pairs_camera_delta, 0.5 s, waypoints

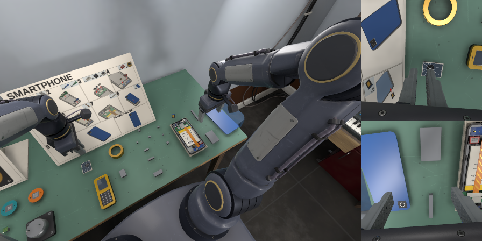R 120 -26 697, -4 53 84, -84 44 -32, 84. L -355 102 602, 1 57 82, 50 71 -50, 12. Base. Camera 638, 0 -58 -82

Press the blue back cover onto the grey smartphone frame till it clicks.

R: position x=+74 y=-7 z=+16 rotation rx=-2.8 ry=+0.8 rz=-2.8 | L: rotation rx=+0.1 ry=+0.0 rz=+0.0 | base forward=+0 left=+0 turn_left=+0.0
